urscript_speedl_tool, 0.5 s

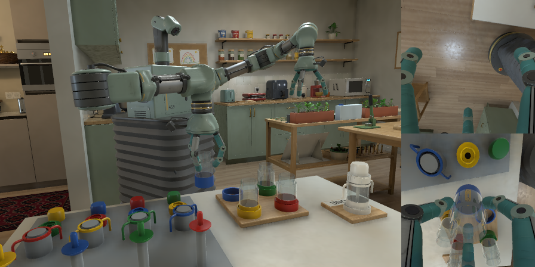R 0 219 754, 0 100 0, 42 0 91, 51, tips 0 -34 146, 29 16 146, -28 17 146. L 444 37 1143, 0 100 0, -60 0 -80, 142, tips 0 82 147, 71 -41 147, -71 -41 147. Base. Camera 373, -1 17 99, 100 4 0

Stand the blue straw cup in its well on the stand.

speedl(in_tool([-0.088, 0.148, 0.058, 0.01, 0.00, -0.30]), a=5) # right
rq_move(191) # right
set_thumb([0.000, 0.000, 0.000]) # right
set_index([0.000, 0.000, 0.000]) # right
set_middle([0.000, 0.000, 0.000]) # right
speedl(in_tool([0.000, -0.001, 0.000, 0.00, 0.00, 0.00]), a=5) # left
rq_move(0) # left
set_thumb([0.000, 0.000, 0.000]) # left
set_index([0.000, 0.000, 0.000]) # left
set_middle([0.000, 0.000, 0.000]) # left
set_base([0.000, 0.000, 0.000])
